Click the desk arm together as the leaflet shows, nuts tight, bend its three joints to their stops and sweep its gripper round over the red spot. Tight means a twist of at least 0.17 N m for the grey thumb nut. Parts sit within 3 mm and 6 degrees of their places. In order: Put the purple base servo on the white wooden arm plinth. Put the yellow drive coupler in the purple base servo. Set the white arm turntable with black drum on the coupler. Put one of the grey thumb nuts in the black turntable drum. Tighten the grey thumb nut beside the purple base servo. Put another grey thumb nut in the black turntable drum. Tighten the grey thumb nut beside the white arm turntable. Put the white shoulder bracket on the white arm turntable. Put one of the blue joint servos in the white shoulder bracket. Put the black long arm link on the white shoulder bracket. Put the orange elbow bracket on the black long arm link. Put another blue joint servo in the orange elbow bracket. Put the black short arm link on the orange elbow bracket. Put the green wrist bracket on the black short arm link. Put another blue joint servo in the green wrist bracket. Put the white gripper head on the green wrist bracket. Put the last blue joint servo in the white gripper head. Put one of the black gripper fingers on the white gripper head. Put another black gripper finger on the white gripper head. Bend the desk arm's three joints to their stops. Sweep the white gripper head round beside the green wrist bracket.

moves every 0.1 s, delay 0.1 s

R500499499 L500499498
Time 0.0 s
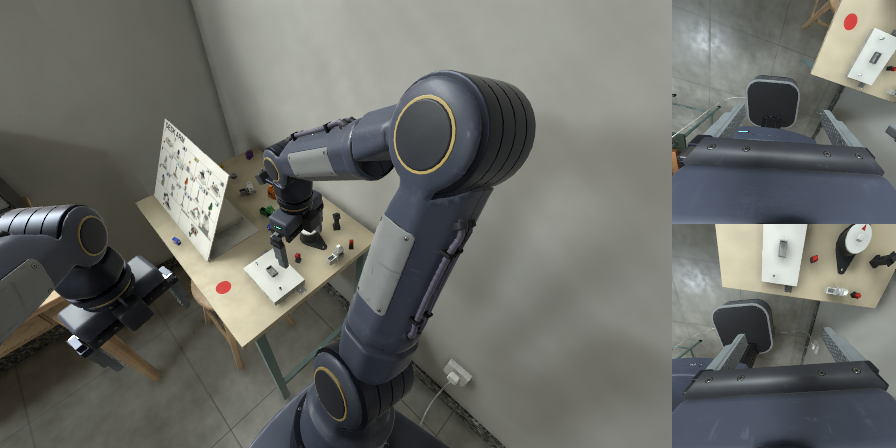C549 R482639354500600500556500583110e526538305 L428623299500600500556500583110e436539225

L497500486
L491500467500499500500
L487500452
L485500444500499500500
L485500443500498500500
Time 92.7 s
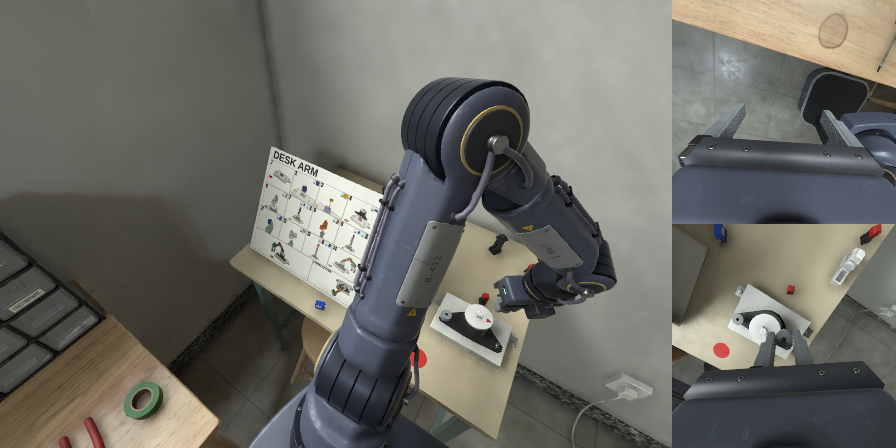C549 R589654322500598521600500500024e531543315 L389625161500600500541500591110e462560138

R502523475499506500500
R501520488499503500500
R500513495
hold
hold
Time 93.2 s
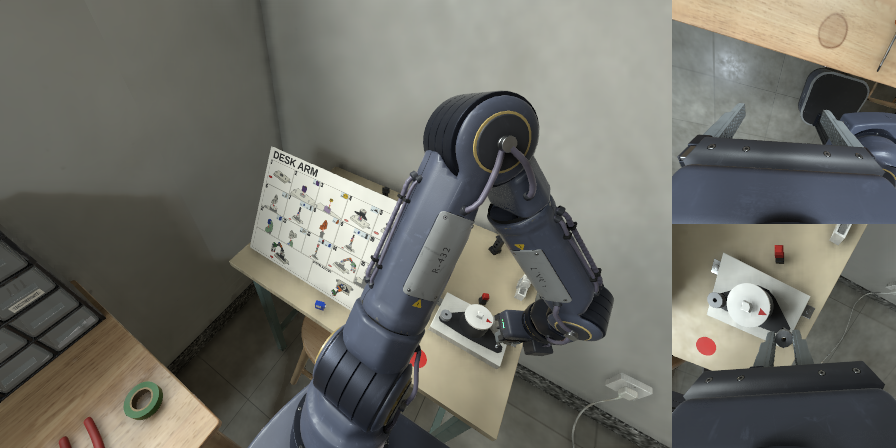C549 R590663312502598520600499492024e539549322 L389625161500600500541500591110e462560138

hold
hold
hold
R500499502
hold
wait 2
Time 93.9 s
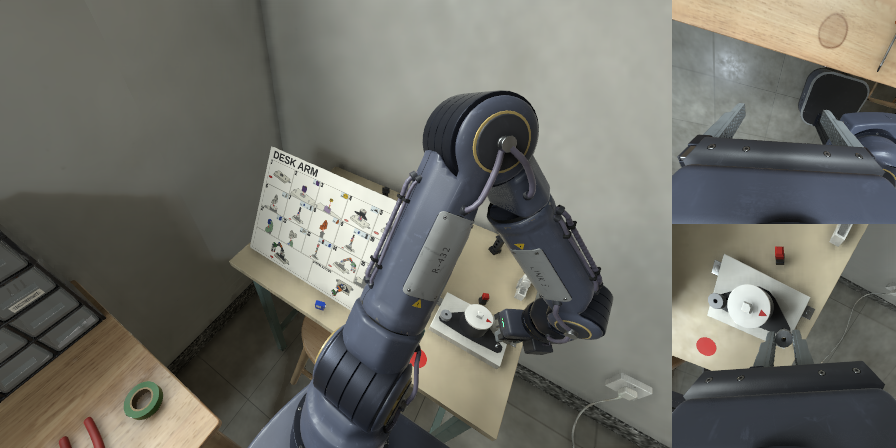C549 R590663312502598521600499492024e539549322 L389625161500600500541500591110e462560138

R498507500
R497513500
R498513500e509510510
R500511499
R500508500
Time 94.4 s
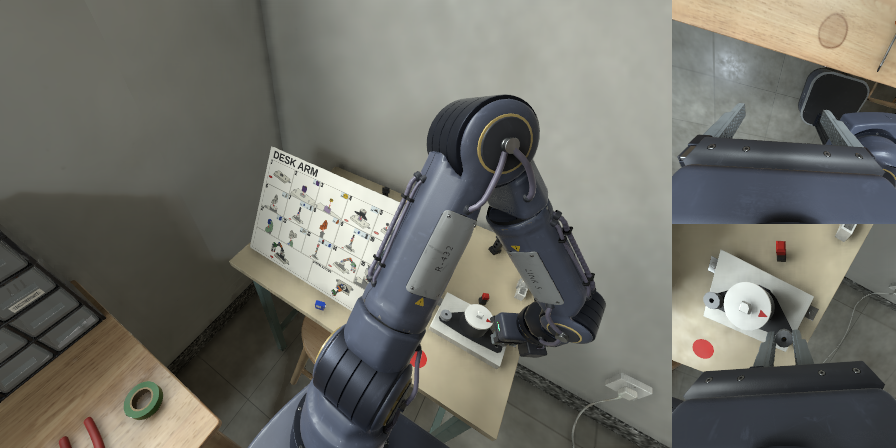C549 R589667312502598521600500492024e541552325 L389626161500600500541500591110e462560138

R500505500
R500504500
R500504500
R500503500
R499503500
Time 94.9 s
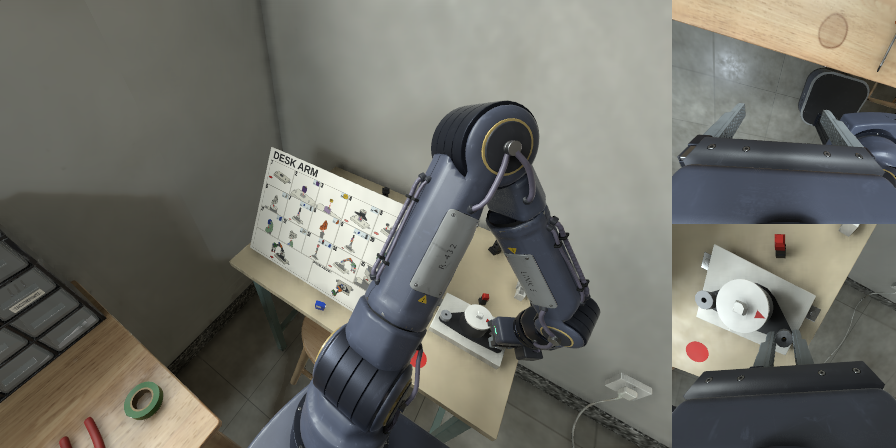C549 R589671312502598521600499492024e544555327 L389626161500600500541500591110e462560138

R499502499500500500500
hold
hold
R499503499
R499506499
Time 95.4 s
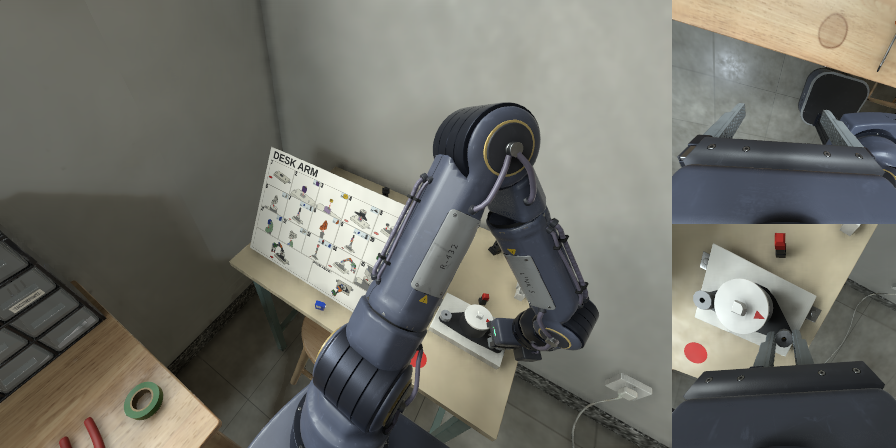C549 R589672312502598521600499492024e544555327 L389626161500600500541500591110e462560138

hold
R499502499
hold
hold
R499502499499500500510
R499502499499500500505
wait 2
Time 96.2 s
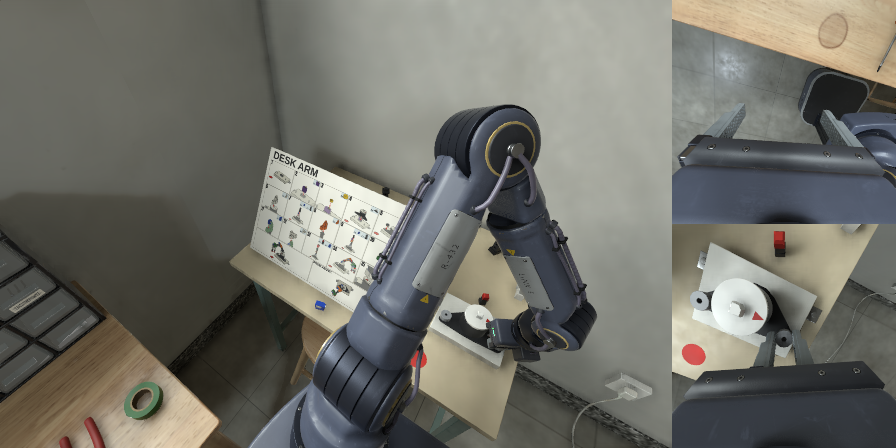C549 R589673313502598521600499492024e545556327 L389626161500600500541500591110e462560138

hold
hold
R500499500497500500500
R500500500492500501500
R500500500487500502500
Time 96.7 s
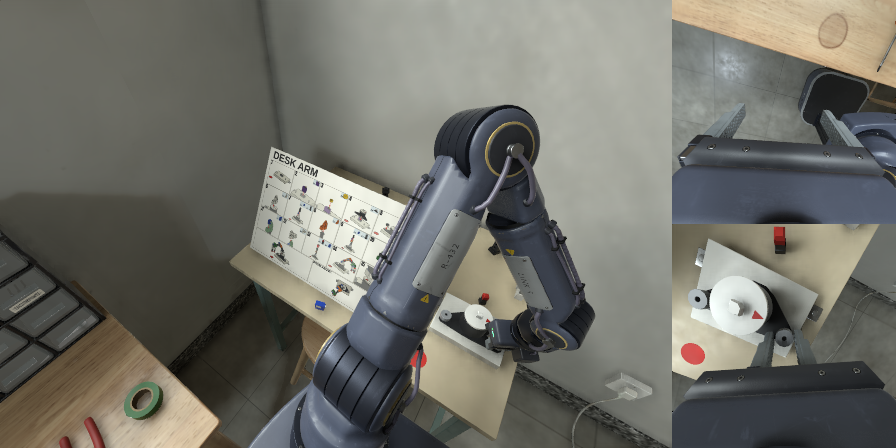C549 R589673312502598519600499492029e545556328 L389626161500600500541500591110e462560138

R499501501485500502500
R500500500489500501500
hold
hold
hold
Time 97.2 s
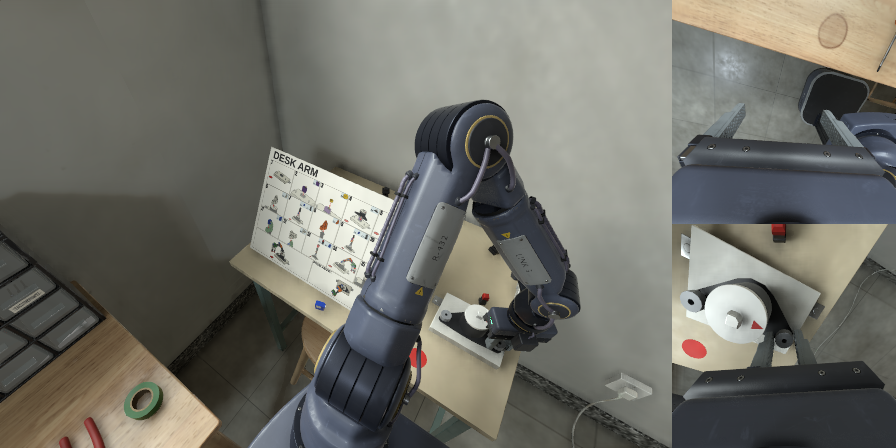C549 R589674312500600500600500492029e540558333 L389626161500600500541500591110e462560138

hold
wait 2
R500501500500497500500
R500501500500480500500
R500500500500463500500
R500499501500455500500
